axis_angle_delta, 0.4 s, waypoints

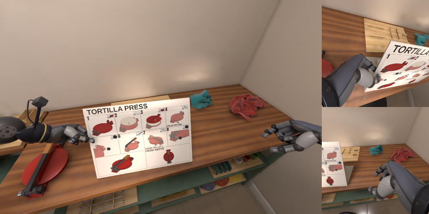R 357 -352 226, 10 58 -81, 99 -17 0, 22, tips 15 21 124, 15 73 125, 6 43 74, -10 41 66, -21 39 59. L 416 272 155, -11 -83 -55, -84 -23 50, 0, tips 16 -34 124, 17 -53 125, 7 -45 63, -10 -43 56, -22 -42 51. Base. Head 0 40. Camera 135 0 560, 76 0 -64, 0 -100 0

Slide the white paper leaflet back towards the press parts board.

right position: 0.0 0.0 0.0; rotation: 0.34 -0.85 0.40 0.5; gripper: 2.2; thumb: 0.0 -0.2 0.0; index: 0.0 0.0 0.0; middle: 0.0 0.0 -0.1; ring: 0.0 0.0 0.0; little: 0.0 0.0 0.0
left position: 0.0 0.0 0.0; rotation: -0.13 -0.12 -0.98 0.6; gripper: 1.6; thumb: 0.0 1.0 0.0; index: -0.2 -1.5 0.0; middle: 0.0 0.3 0.8; ring: 0.0 0.2 0.8; little: 0.1 0.2 0.6
base: 0.0 0.0 0.0
head: -0.1 0.1
